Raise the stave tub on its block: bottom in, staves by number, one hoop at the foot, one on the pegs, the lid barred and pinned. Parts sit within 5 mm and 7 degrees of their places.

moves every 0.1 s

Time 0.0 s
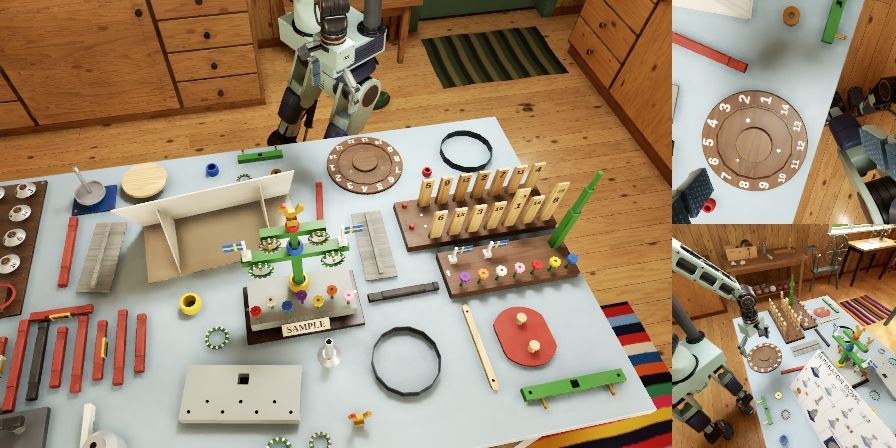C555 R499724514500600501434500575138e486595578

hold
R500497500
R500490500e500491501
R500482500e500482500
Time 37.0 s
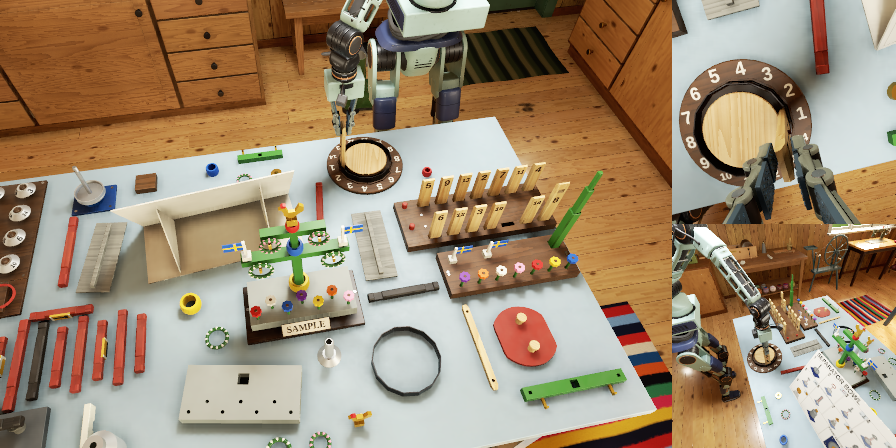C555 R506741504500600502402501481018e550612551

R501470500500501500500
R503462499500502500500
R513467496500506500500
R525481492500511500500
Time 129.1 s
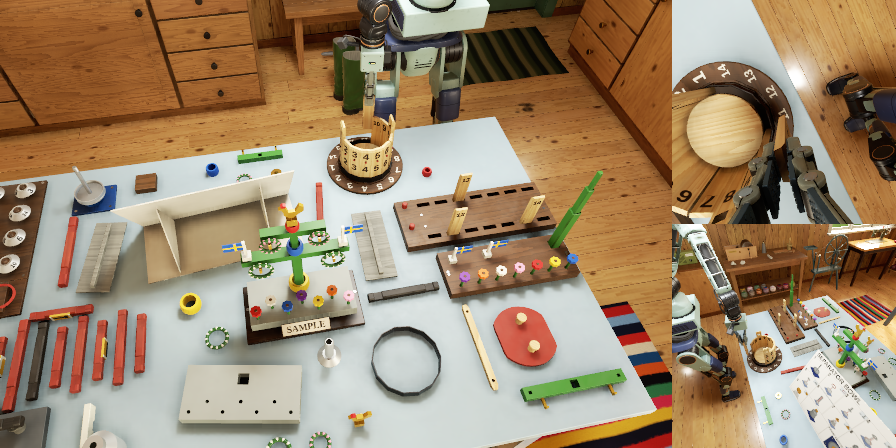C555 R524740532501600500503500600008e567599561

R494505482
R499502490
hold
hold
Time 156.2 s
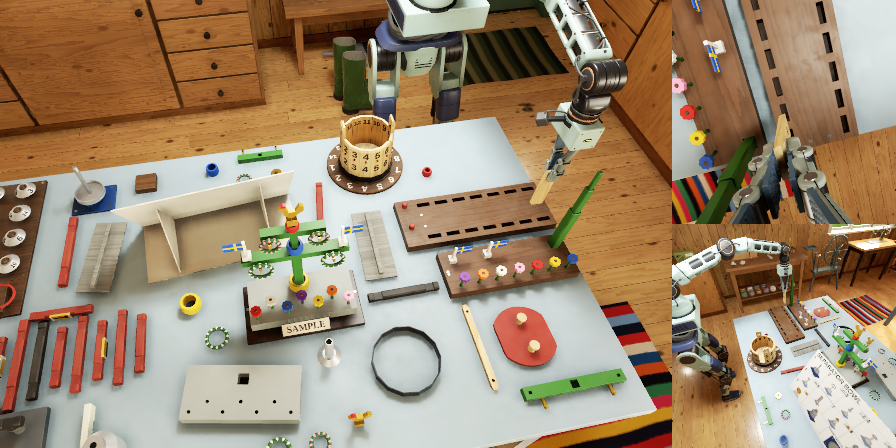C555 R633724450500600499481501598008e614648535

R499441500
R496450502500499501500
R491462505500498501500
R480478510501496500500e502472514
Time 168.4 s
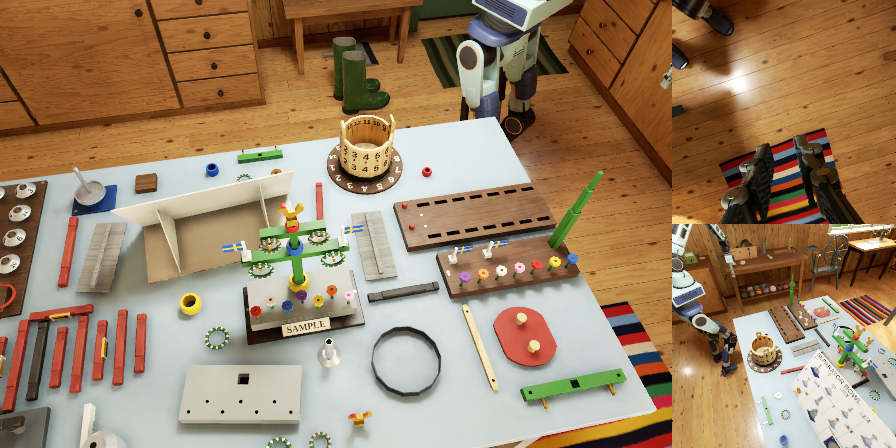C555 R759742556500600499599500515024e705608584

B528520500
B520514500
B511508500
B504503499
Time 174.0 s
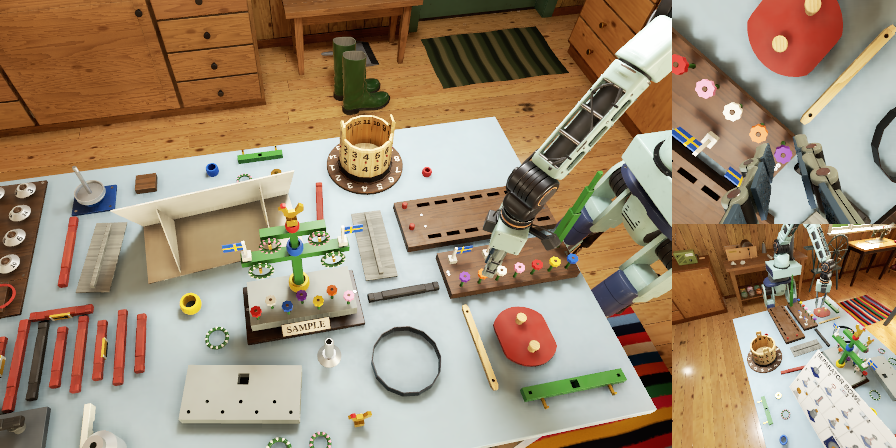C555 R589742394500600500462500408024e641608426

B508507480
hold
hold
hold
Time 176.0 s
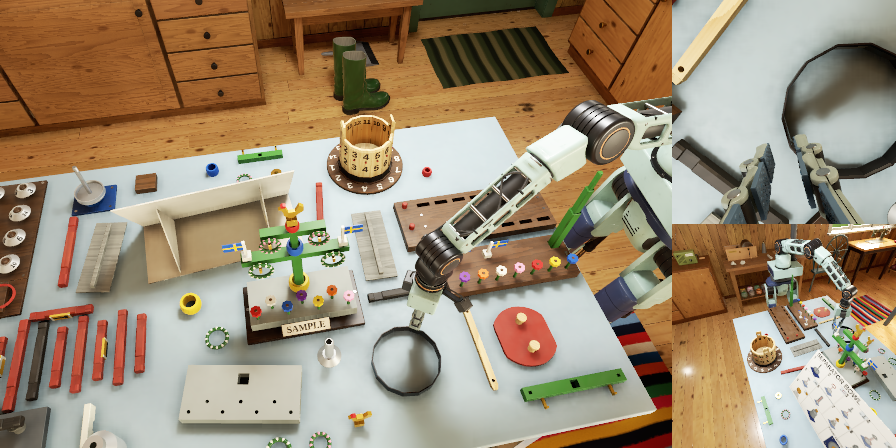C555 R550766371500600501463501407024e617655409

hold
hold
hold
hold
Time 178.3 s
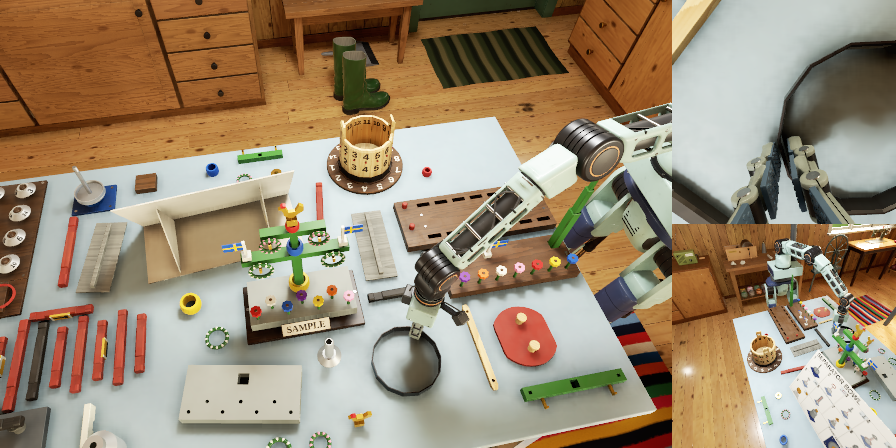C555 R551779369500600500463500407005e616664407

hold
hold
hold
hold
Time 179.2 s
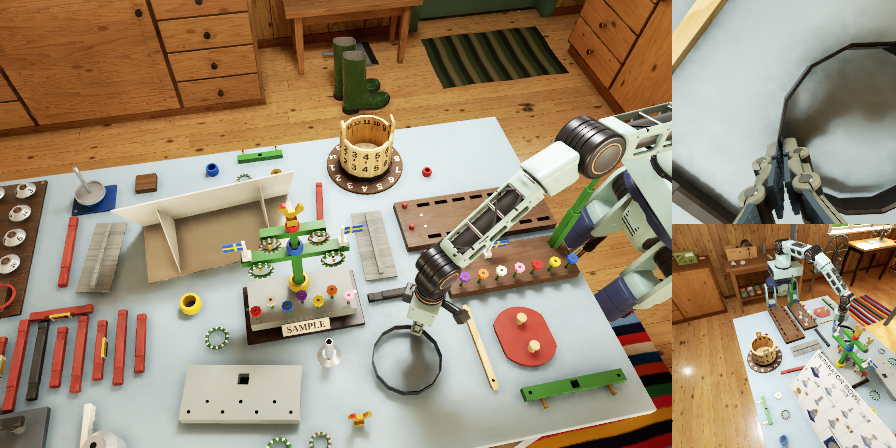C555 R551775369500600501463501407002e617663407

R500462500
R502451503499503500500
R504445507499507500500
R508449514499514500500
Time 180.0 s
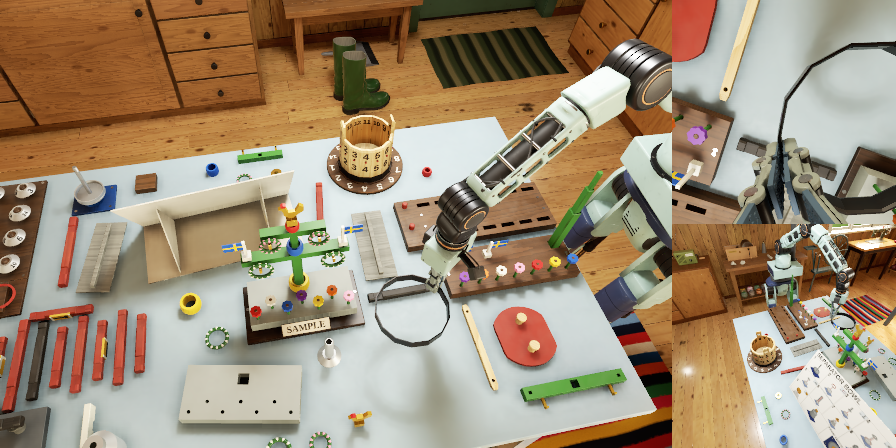C555 R558742382500600500428500430002e625629415

R513487524499522500500e512476508
R512490524500522500500
R511491524500522500500
R510492523500522499500
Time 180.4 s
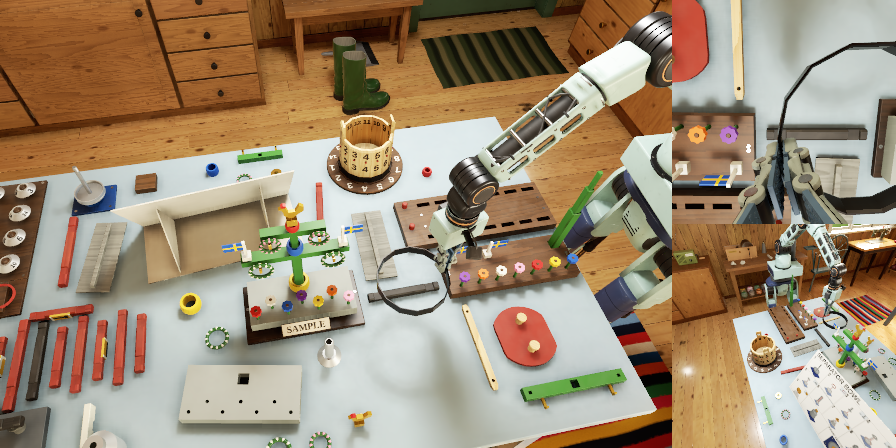C555 R563738392500600500409500459002e630619419

R508492523500523500500
R505492522500523500500
R503491521500522500500
R500492521500522500500
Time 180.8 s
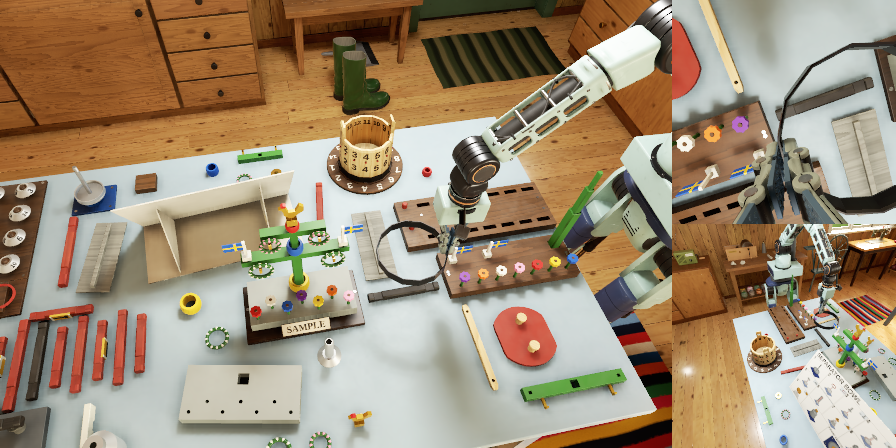C555 R565734402501600500400501493002e634615421

R498492521500522501500
R495492521500522501500
R492492520500522501500
R490492519500522501500
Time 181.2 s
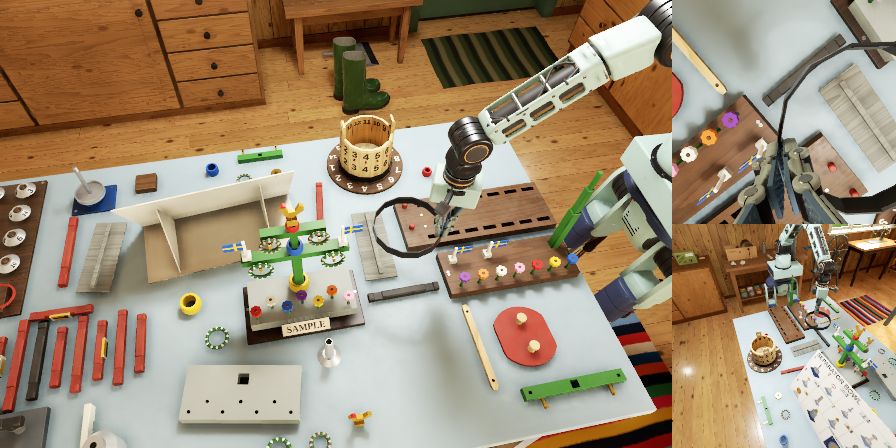C555 R562731411500600500404500527002e635613423

R488492519500523501500
R486491518500523500500
R483491517500522501500
R481492517501522501500
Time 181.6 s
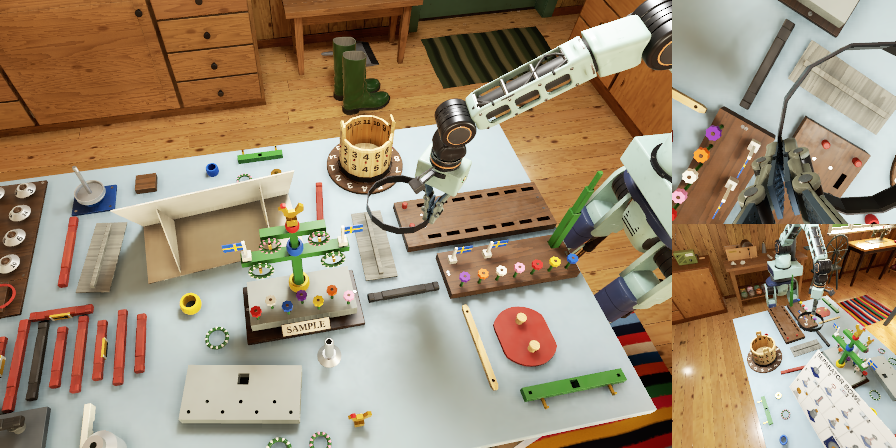C555 R555728418500600500419500558002e633615424

R479492517500522501500
R478493517500522501500
R478492517500523501500
R479492517501522501500
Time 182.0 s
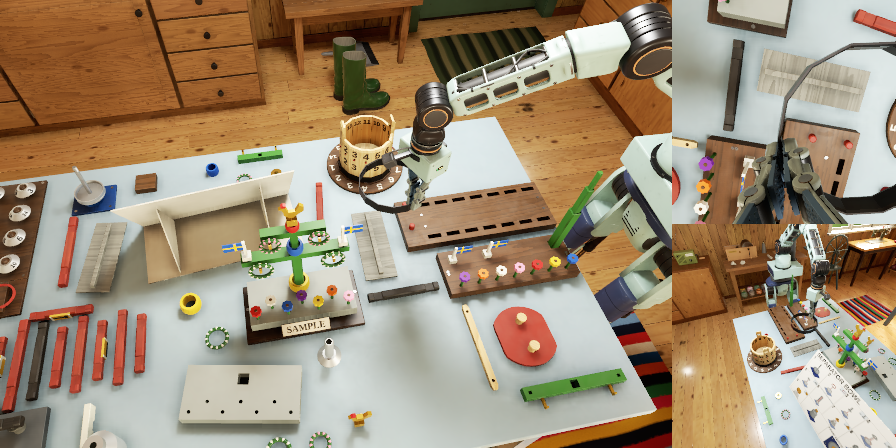C555 R546724426501600500444501583002e628621426

R480492516501521501500
R484494513500517501500
R489495509500512501500
R494497505
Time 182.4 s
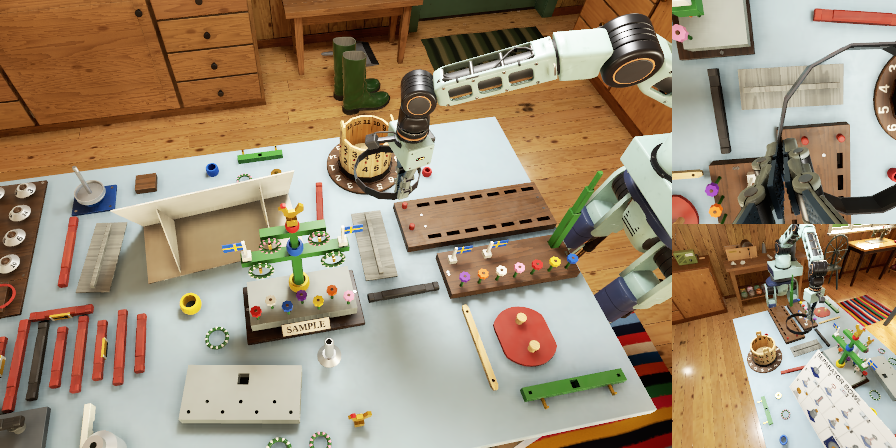C555 R540722431500600499464501593002e624627428

hold
R500500499501500500500
hold
hold
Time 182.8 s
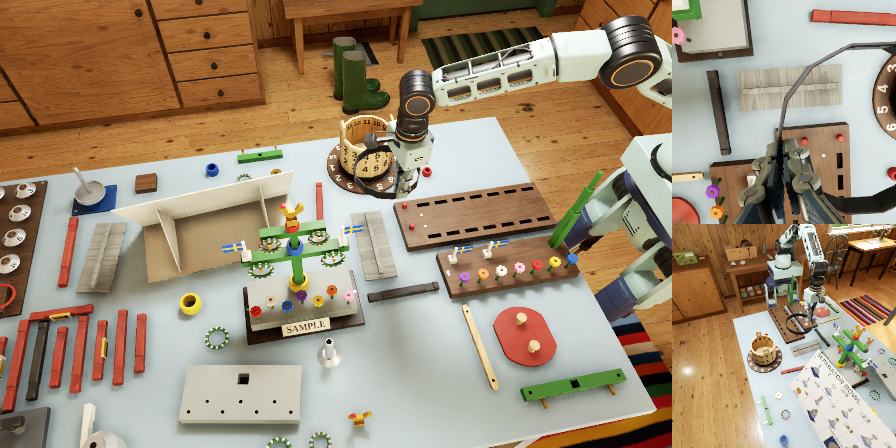C555 R539722431501600500464500593002e623627428

hold
B500497501
B499492501
R500499501 B499486502
B499481503
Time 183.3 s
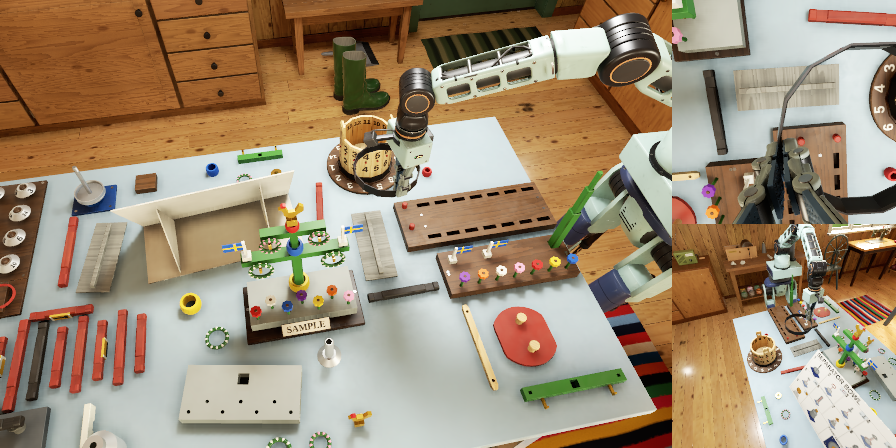C555 R539722433501600500464500593002e623627430

B499477503
B499473504
B499469505
B499467505
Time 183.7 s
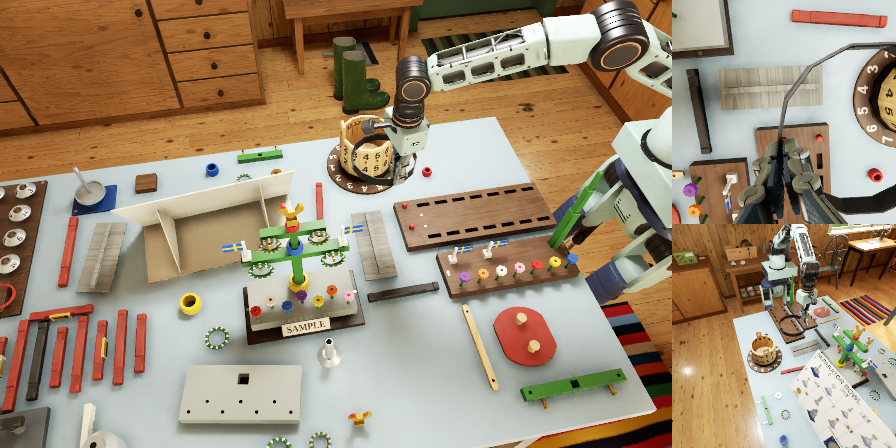C555 R538722443501600500463500593002e622627441

B499465505
B499464505
B498464505
B498465505
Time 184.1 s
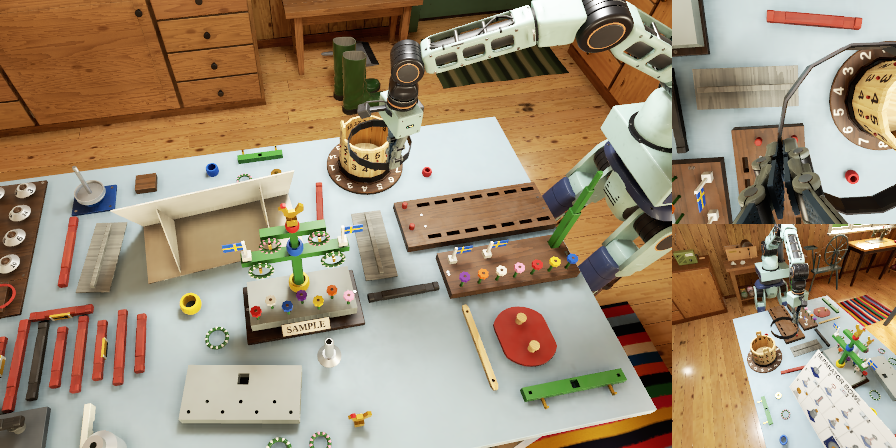C555 R536722456501600500461500592002e620627455

B499467505
B499469505
B499472504
B499477503
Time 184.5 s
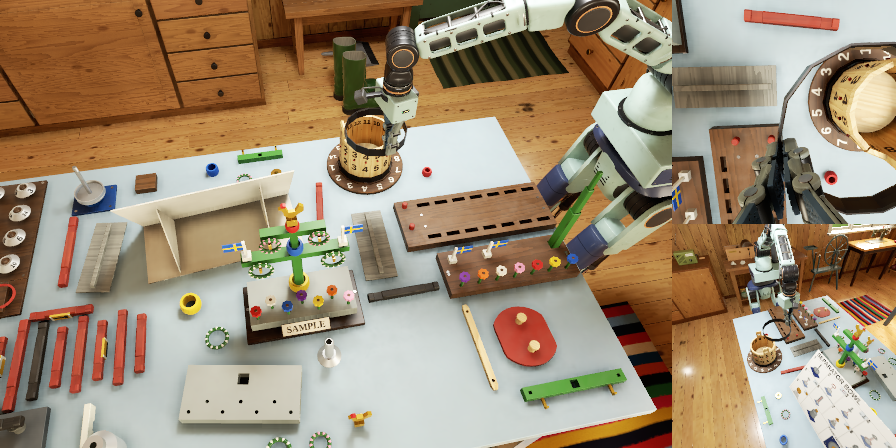C555 R535722467501600500460501592002e619627468

B499481503
B499486502
B500491501
B500496500
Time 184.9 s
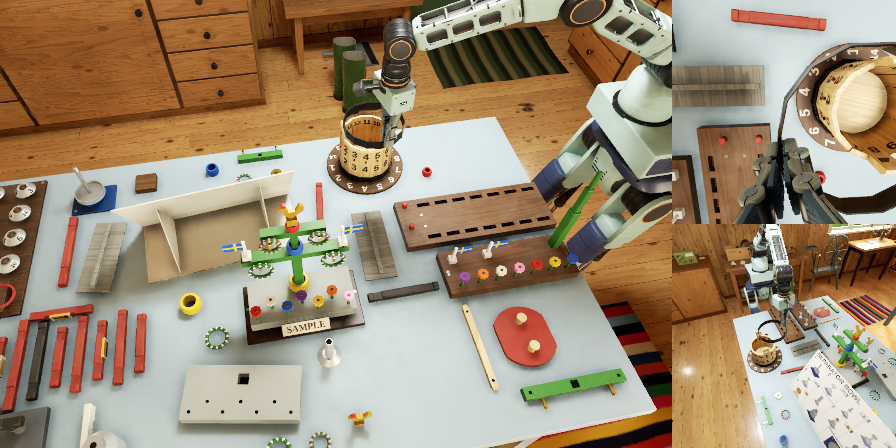C555 R534722473501600500459501591002e618627474

B500495500
B500488500
B500479501
B500473501
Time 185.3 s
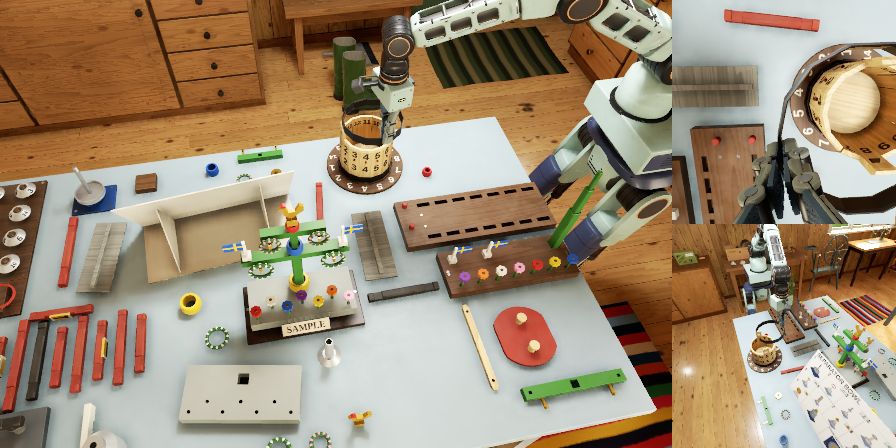C555 R533722477501600500459500591002e617627478

B500472500
B500474500
B500479500
B500486500
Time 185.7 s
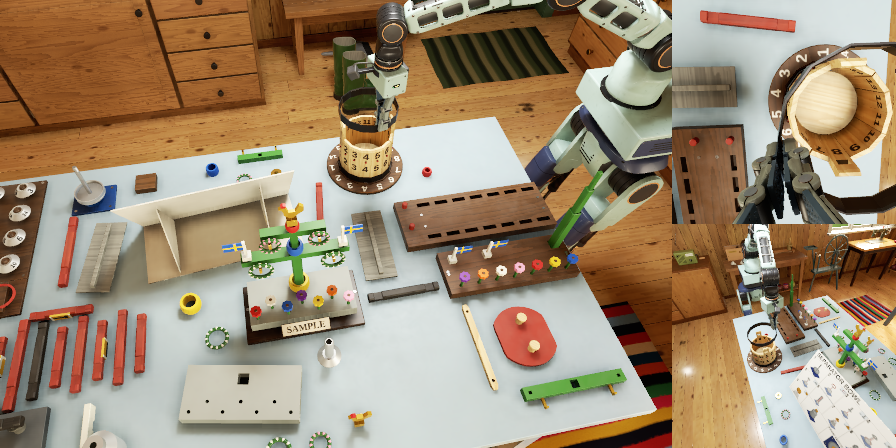C555 R531722488501600500459501591002e615627490

hold
hold
B500500500
R501503500
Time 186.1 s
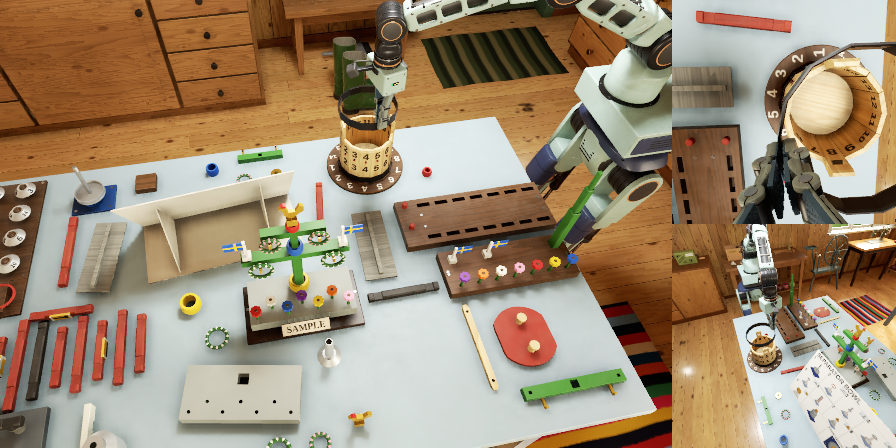C555 R531722489501600500459500591002e614627491

R501507500501501500500
R501510499
R500510499
R500506501
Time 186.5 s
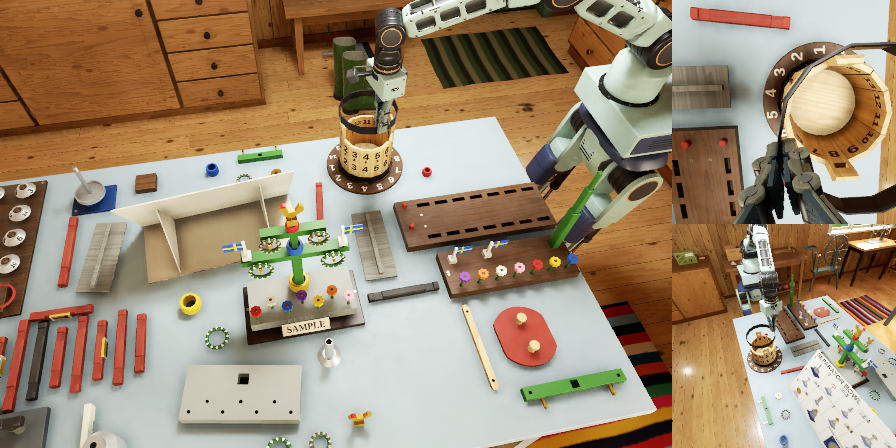C555 R531727489501600500460500592002e614629490

hold
R500499500
hold
R500500499
R501503499
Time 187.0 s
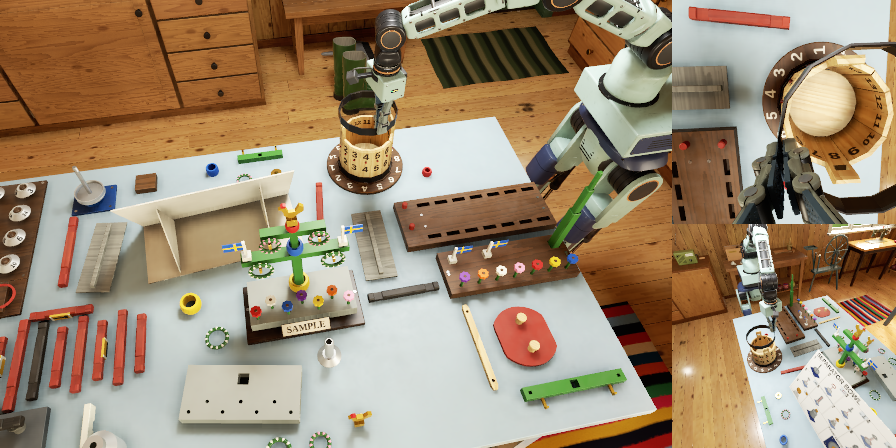C555 R531727489501600500460500592002e614629490

R502506498501499501500
R503509499
R502510499
R500511500500500500500
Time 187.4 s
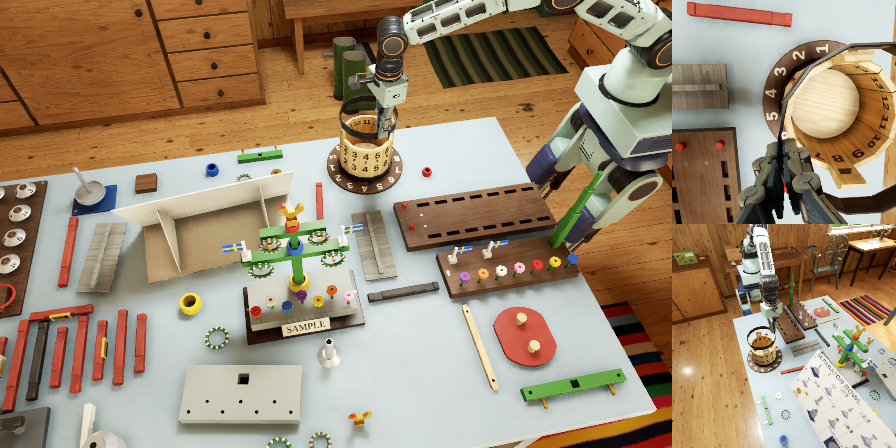C555 R532731489500600501459499591002e614629490

R500512500
R500515500
R500517500
R500516500
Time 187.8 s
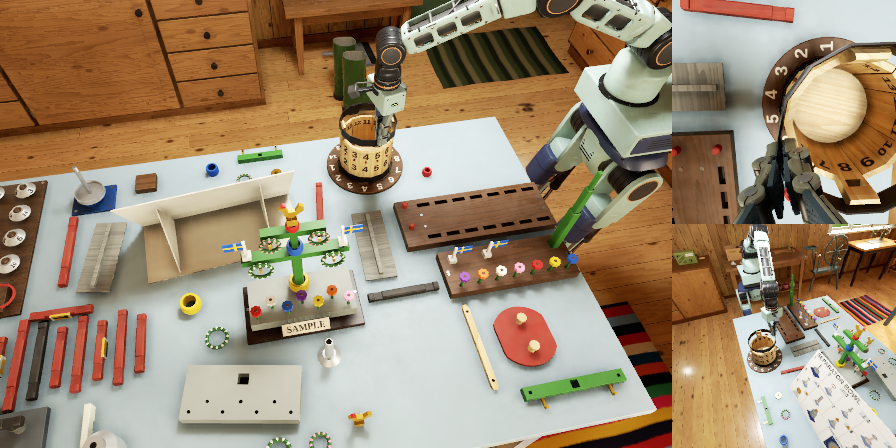C555 R532738489500600500459500591002e612633490

R500513500
R500510500500500500500
R499508501499500500500
R499506502496500498500
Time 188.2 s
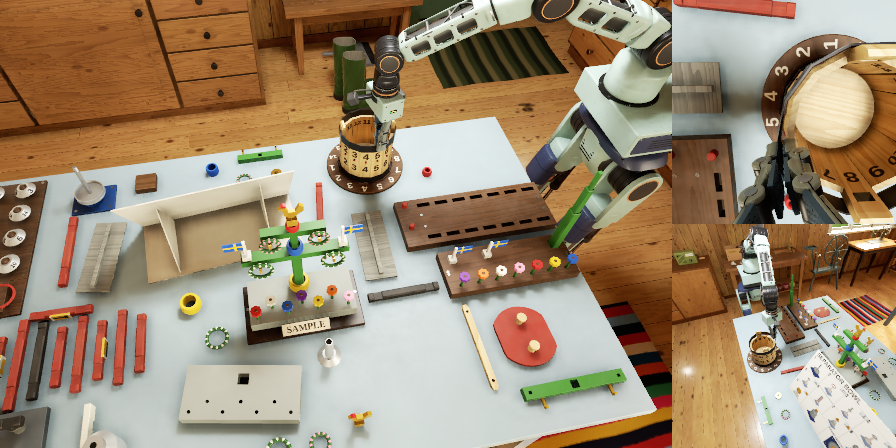C555 R532743489501600499459501591002e610635490

R500504502495500497500
R500501502496500499500
R500500500498500500510
R500499500500500500506
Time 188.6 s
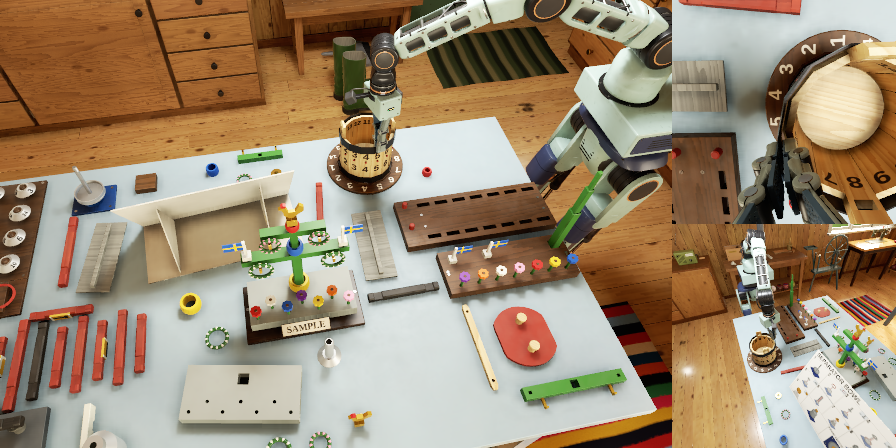C555 R531744490504600493459508591005e609638495

hold
hold
hold
hold
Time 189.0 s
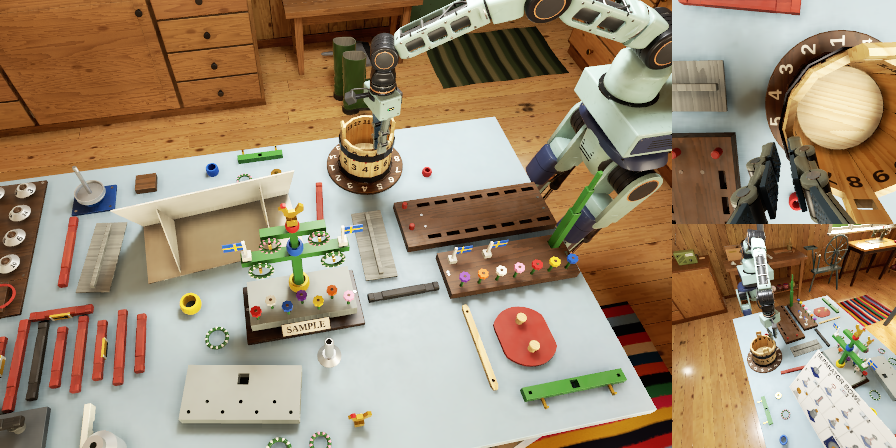C555 R531744489504600493459508591012e609638494

R500493499504500502500
R501483498507500503540
R501470497505500502540
R501463499502500501540
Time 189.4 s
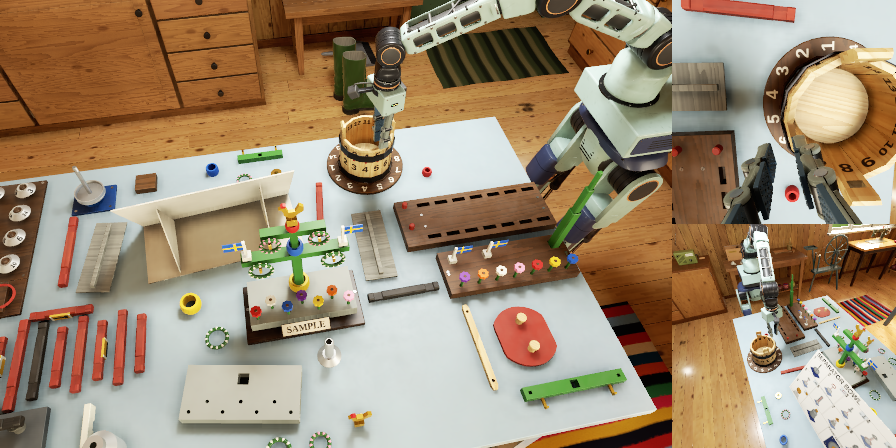C555 R532735489500600500459500591027e612632490

R500467501501500500540
R501478500501500500540
R500490500500500500540
R500497500500500499540
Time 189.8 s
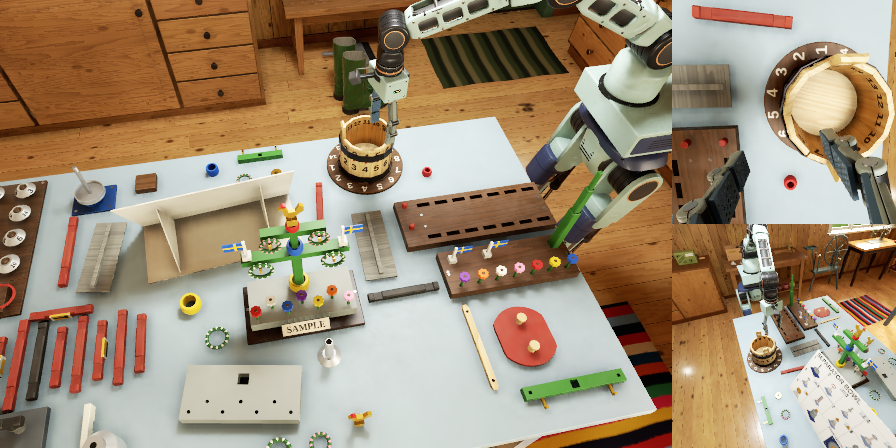C555 R532727489500600500459500591083e615627490

R499500501500500499540
R499501500
hold
hold
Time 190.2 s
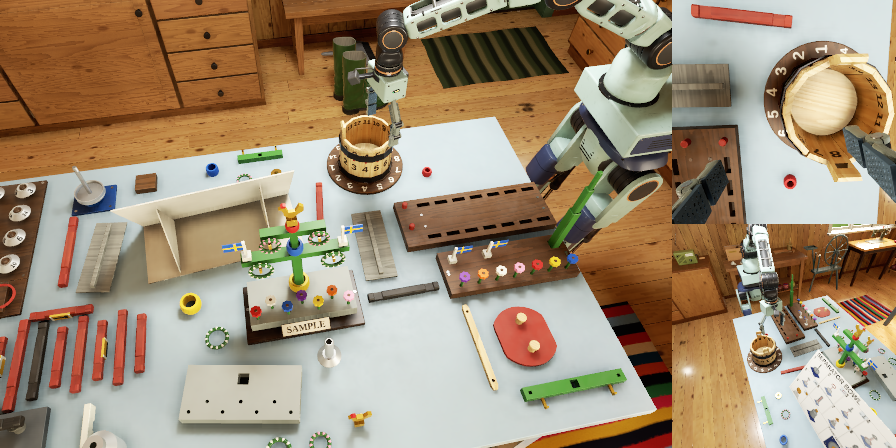C555 R532727489501600500459500591115e614628491

R504501494
R509503487
R517505475500501501500
R524507465500502500500
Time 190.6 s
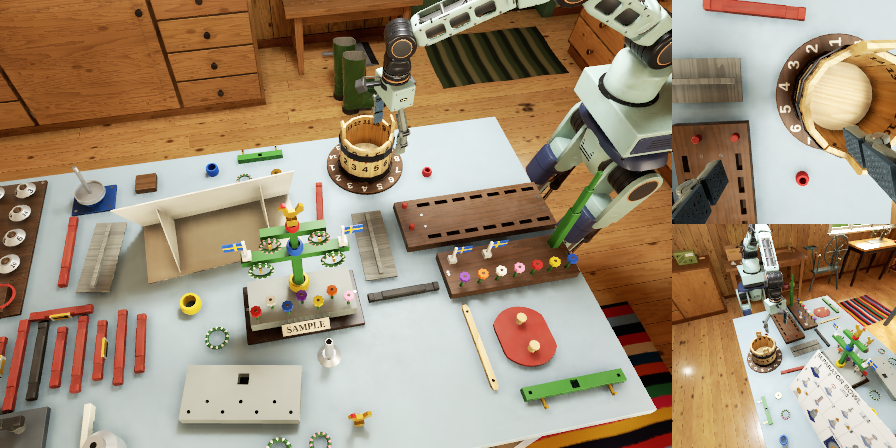C555 R537729481500600500460500592116e617625487

R529508457500502500500
R532510453500502500500
R533510452500502500500e519489472
R534510450500503500500
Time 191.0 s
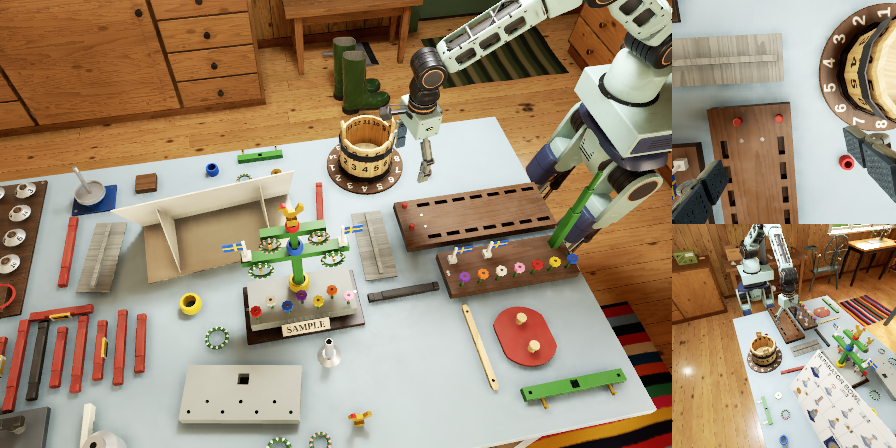C555 R551733461500600501463499593116e625619477

R534510450
R534510451499502500500
R534510451499503499500
R534510451
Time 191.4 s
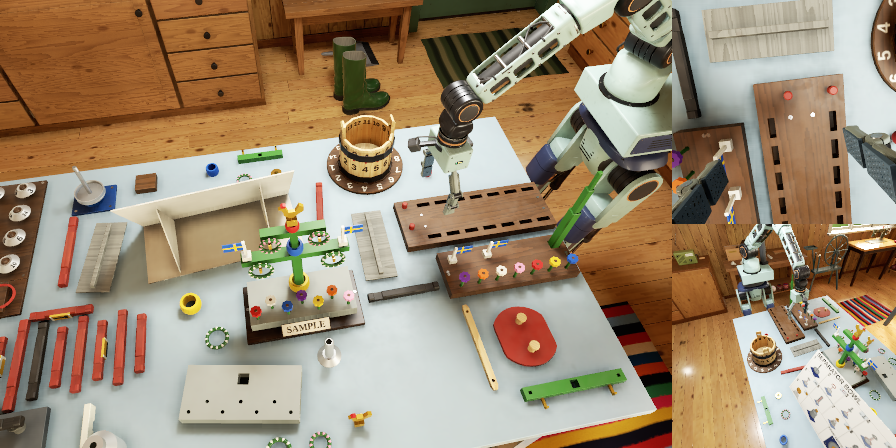C555 R566737440500600500467500595116e633617466

R534510450500502500500
R534510451500502500500
R534510451499502500500
R534510452499502500500
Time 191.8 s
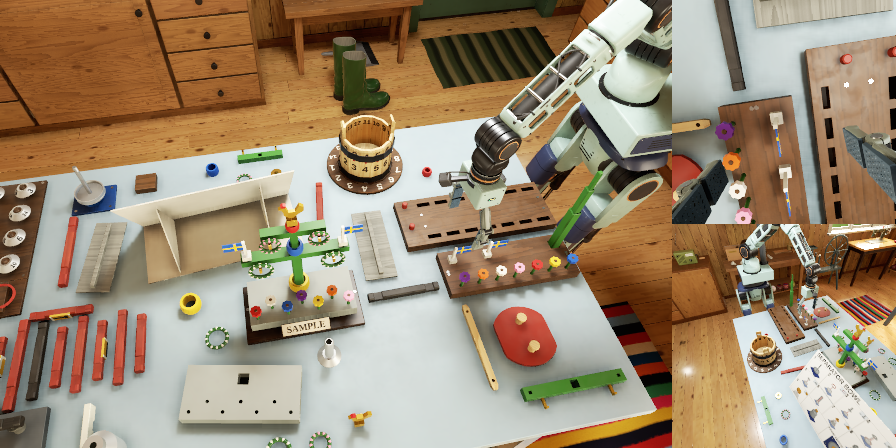C555 R581742418500600500470500596116e640618455

R533510452500503500500
R533510451
R534510452499502500500e520512475
R534509452499502500500
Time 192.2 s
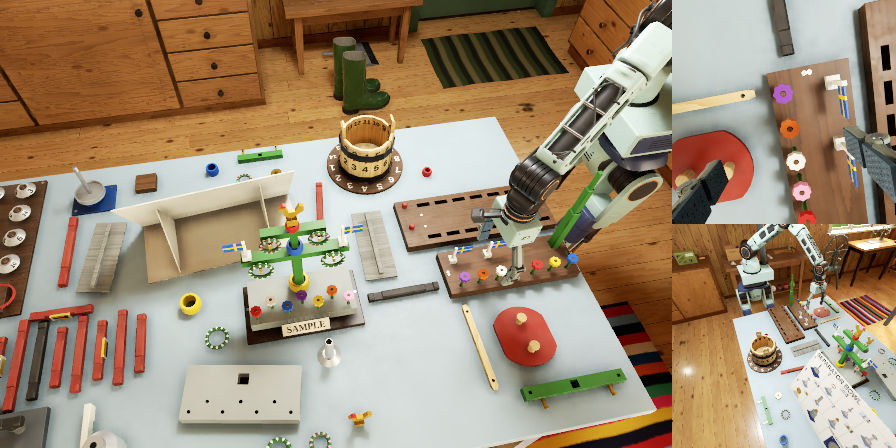C555 R596746397500600500474500597115e649623444

R534510452499503500500
R533511452
R532514453499502500500
R530519457500502500500
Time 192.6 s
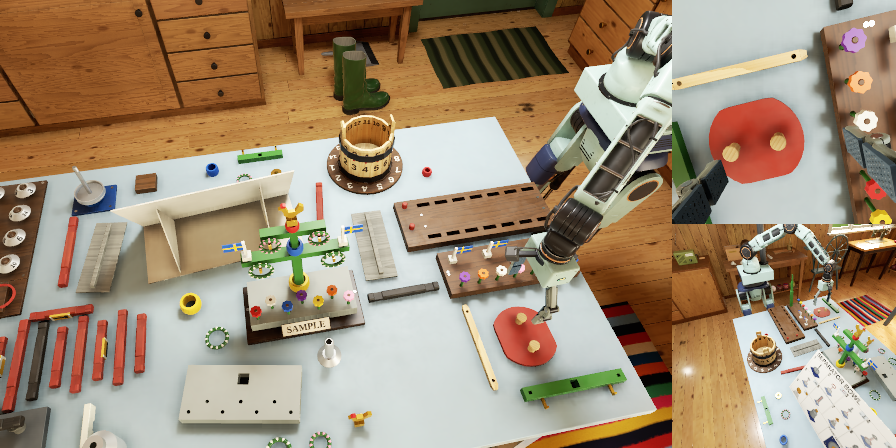C555 R611752376500600500477500597115e657631434

R523528467500502500500
R515535479
R507530490
R501519496
